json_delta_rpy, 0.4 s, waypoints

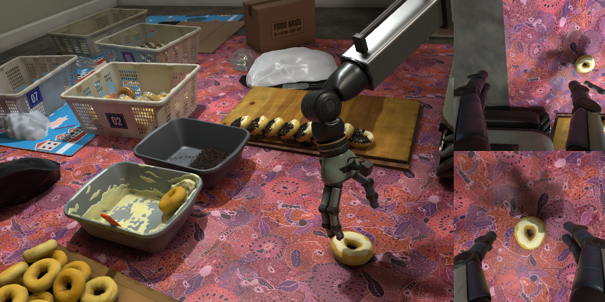R 583 -363 111, 15 34 -93, 91 -41 0, 110, tips 0 -64 145, 12 63 147, -12 63 147. L 602 -94 276, 0 0 -100, 0 -100 0, 126, tips 0 75 145, 12 -74 147, -12 -74 147. Camera 1264 -223 717, -72 -45 -53, -47 88 -12

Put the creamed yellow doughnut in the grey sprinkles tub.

{"right": {"position": {"x": 0.1, "y": 0.1, "z": -34.1}, "thumb": {"thumb_x": 0.0, "thumb_y": -0.2, "thumb_z": -0.1}, "index": {"index_x": 0.0, "index_y": 0.4, "index_z": -0.1}, "middle": {"middle_x": 0.0, "middle_y": 0.4, "middle_z": -0.1}}, "left": {"position": {"x": 0.0, "y": -0.8, "z": -34.8}}}
